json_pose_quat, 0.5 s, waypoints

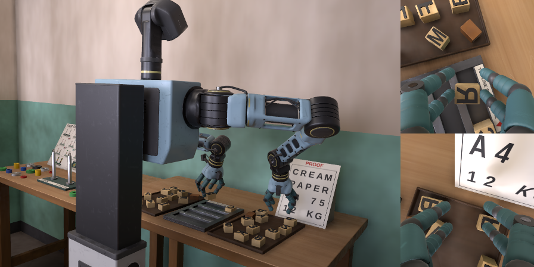R 504 -245 64, 39 11 -91, 26 -96 0, 47, tips 19 -32 131, 19 31 131, -19 32 131, -19 -31 131. L 450 54 75, 20 37 -91, 94 -33 7, 35, tips 19 26 131, 19 -26 131, -19 -27 131, -19 27 131. Base. Camera -718 -772 484, 79 60 -12, 60 -80 4
{"right": {"position": [0.504, -0.245, 0.064], "rotation": [0.030, -0.969, -0.130, -0.207], "gripper": 0.047, "thumb": [0.019, -0.032, 0.131], "index": [0.019, 0.031, 0.131], "middle": [-0.019, 0.032, 0.131], "ring": [-0.019, -0.031, 0.131]}, "left": {"position": [0.450, 0.054, 0.075], "rotation": [0.094, -0.794, -0.569, -0.190], "gripper": 0.035, "thumb": [0.019, 0.026, 0.131], "index": [0.019, -0.026, 0.131], "middle": [-0.019, -0.027, 0.131], "ring": [-0.019, 0.027, 0.131]}, "base": [0.000, 0.000, 0.000]}

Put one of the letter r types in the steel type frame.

{"right": {"position": [0.513, -0.294, 0.056], "rotation": [-0.005, -0.978, 0.017, -0.209], "ring": [-0.019, -0.030, 0.131]}, "left": {"position": [0.451, -0.013, 0.067], "rotation": [0.116, -0.683, -0.697, -0.182], "middle": [-0.019, -0.024, 0.130], "ring": [-0.019, 0.023, 0.131]}}
